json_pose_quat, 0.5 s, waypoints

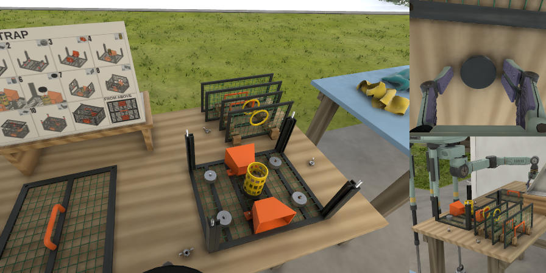R 688 442 21, 0 0 -100, -100 7 0, 84. Base. Head -24 44. Camera 231 -34 548, 66 -29 -69, -41 -91 0
{"arm": {"position": [0.688, 0.442, 0.021], "rotation": [0.000, -0.681, 0.732, 0.000], "gripper": 0.084}, "base": [0.000, 0.000, 0.000], "head": [-0.420, 0.766]}

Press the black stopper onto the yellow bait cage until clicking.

{"arm": {"gripper": 0.044}, "head": [-0.422, 0.766]}
